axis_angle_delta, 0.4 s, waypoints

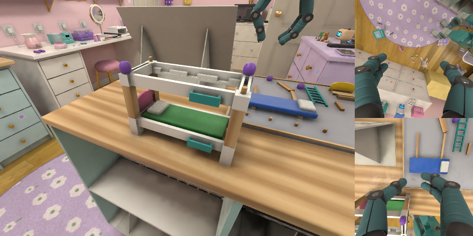R 297 -519 1006, 9 -17 -98, -91 -42 -1, 29, tips 0 -24 145, 12 22 147, -12 23 146. L 300 389 1097, 0 0 -100, -76 -65 0, 112, tips 0 66 145, 12 -64 147, -12 -64 147. Base. Head -46 35. Camera 170 -63 1057, 57 -59 -57, -72 -70 0

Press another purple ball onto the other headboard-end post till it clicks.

right position: 2.2 -16.5 -2.0; rotation: -0.17 -0.10 0.98 6.0; gripper: 2.9; thumb: 0.0 0.0 0.0; index: 0.0 0.0 0.0; middle: 0.0 -0.1 0.0
left position: 0.0 0.0 0.0; gripper: 11.3; thumb: 0.0 0.0 0.0; index: 0.0 -0.1 0.0; middle: 0.0 -0.1 0.0
base: 0.0 0.0 0.0
